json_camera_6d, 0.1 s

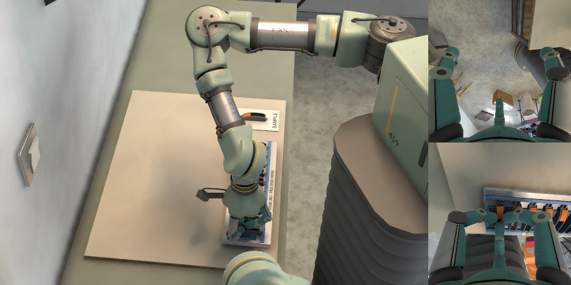R 67 193 1565, 2 68 73, 52 -63 57, 9, tips 0 -13 133, 12 8 133, -9 5 131. L 57 354 1065, 1 70 71, -31 -68 67, 142, tips 0 82 147, 71 -41 147, -71 -41 147. Base. Camera 2113, -1 -70 -71
{"right": {"position": [0.067, 0.193, 1.565], "rotation": [-0.852, -0.367, 0.372, 0.522, -0.630, 0.575], "gripper": 0.009, "thumb": [0.000, -0.013, 0.133], "index": [0.012, 0.008, 0.133], "middle": [-0.009, 0.005, 0.131]}, "left": {"position": [0.057, 0.354, 1.065], "rotation": [-0.951, 0.226, -0.210, -0.309, -0.676, 0.669], "gripper": 0.142, "thumb": [0.000, 0.082, 0.147], "index": [0.071, -0.041, 0.147], "middle": [-0.071, -0.041, 0.147]}, "base": [0.000, 0.000, 0.000]}

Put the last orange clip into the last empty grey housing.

{"right": {"position": [0.067, 0.193, 1.564], "rotation": [-0.853, -0.367, 0.372, 0.522, -0.630, 0.575], "gripper": 0.008, "thumb": [0.000, -0.013, 0.133], "index": [0.012, 0.007, 0.133], "middle": [-0.009, 0.005, 0.131]}, "left": {"position": [0.057, 0.355, 1.065], "rotation": [-0.951, 0.226, -0.210, -0.309, -0.676, 0.669], "gripper": 0.142, "thumb": [0.000, 0.082, 0.147], "index": [0.071, -0.041, 0.147], "middle": [-0.071, -0.041, 0.147]}, "base": [0.000, 0.000, 0.000]}
